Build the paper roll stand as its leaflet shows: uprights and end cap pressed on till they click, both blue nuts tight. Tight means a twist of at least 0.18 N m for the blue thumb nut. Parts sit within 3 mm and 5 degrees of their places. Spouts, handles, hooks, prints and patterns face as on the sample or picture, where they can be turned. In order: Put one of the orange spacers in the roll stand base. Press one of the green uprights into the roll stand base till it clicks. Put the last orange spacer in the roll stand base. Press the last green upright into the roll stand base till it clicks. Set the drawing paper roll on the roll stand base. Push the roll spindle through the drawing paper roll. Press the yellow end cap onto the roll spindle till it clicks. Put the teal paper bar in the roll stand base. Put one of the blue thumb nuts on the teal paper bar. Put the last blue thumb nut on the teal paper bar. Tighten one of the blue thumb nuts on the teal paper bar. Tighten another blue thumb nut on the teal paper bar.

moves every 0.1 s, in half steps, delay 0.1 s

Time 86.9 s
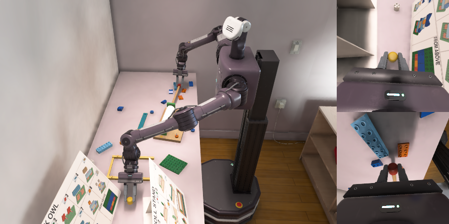C537 R519784706490590458597500477026e590683718 L455778445497570428400500504027e520692490

R495498464
R493498457
R490498442
R487498428
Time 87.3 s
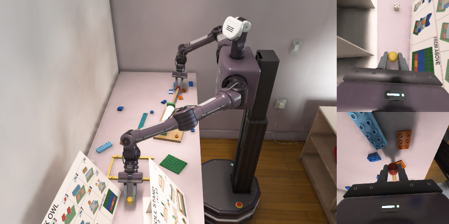C537 R516784695490591459597500477026e589684718 L455778445497570428400500504027e520692490

R484498422
R484498420
R484498420
R484498420
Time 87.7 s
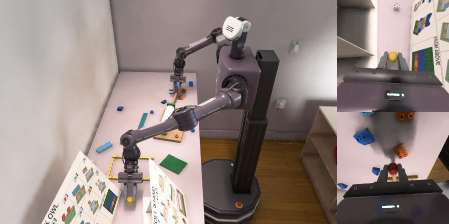C537 R512784679490591459597500477026e587689718 L455778445497570428400500504027e520692490

R484498420
R484498420
R485500418e464540492
R484500422
